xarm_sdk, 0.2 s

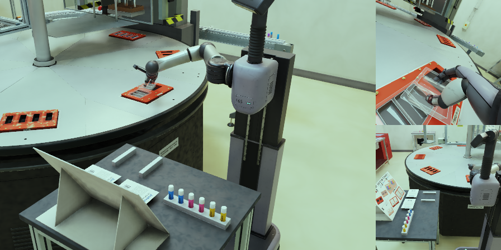R -58 -658 975, 2 -44 -90, -98 -18 6, 33, tips 12 17 104, 20 62 106, 6 62 105, -9 36 47. Base. Camera 1545 567 1791, -76 -45 -47, -52 85 3
arm.set_servo_cartesian([-58.0, -658.4, 975.4, 176.0, -25.7, -77.9])
arm.set_gripper_position(345)
arm.move_thumb(12.0, 16.7, 104.2)
arm.move_index(19.8, 61.7, 105.7)
arm.move_middle(5.6, 62.3, 105.3)
arm.move_ring(-8.6, 35.8, 47.1)
base.move(0.0, 0.0, 0.0)

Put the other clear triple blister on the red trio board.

arm.set_servo_cartesian([-115.1, -666.3, 972.3, 176.0, -25.6, -86.9])
arm.set_gripper_position(189)
arm.move_thumb(12.7, 27.6, 102.2)
arm.move_index(19.2, 56.0, 104.8)
arm.move_middle(5.4, 57.3, 104.2)
base.move(-0.1, -0.1, 0.0)
